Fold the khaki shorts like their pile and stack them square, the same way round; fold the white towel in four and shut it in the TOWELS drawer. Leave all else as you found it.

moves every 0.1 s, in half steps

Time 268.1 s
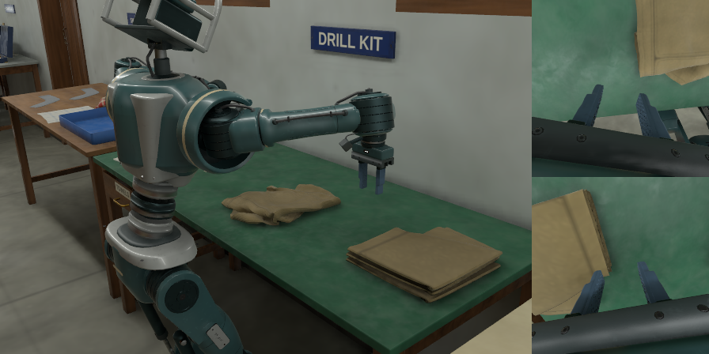C521 R566644593500600500441500581048e550574521 L454644679500600500528500404048e383575694

hold
hold
B500502500
B500508500
B500516500
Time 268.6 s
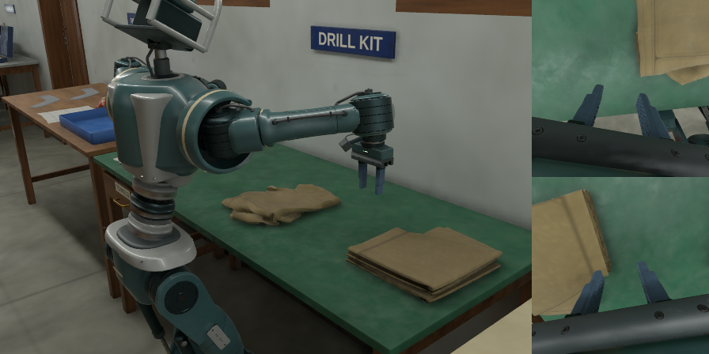C521 R565644594500600501441500581048e549574522 L453644679500600500528500404048e382575695

B500523500
B500529500
B500531500
B500531500
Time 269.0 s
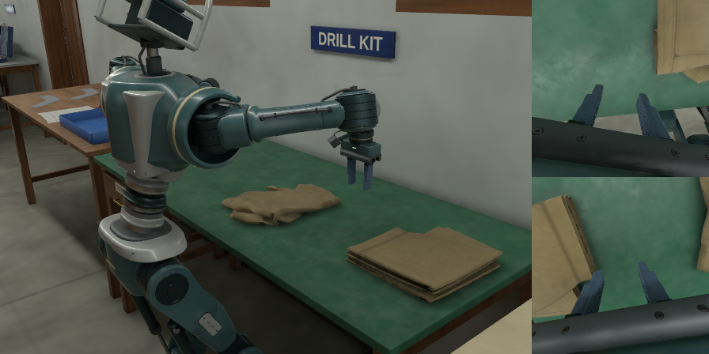C521 R558644604500600500441500581048e543574531 L446644689500600500528500404048e375575704

B500528500
B500524500
B500517500
B500510500
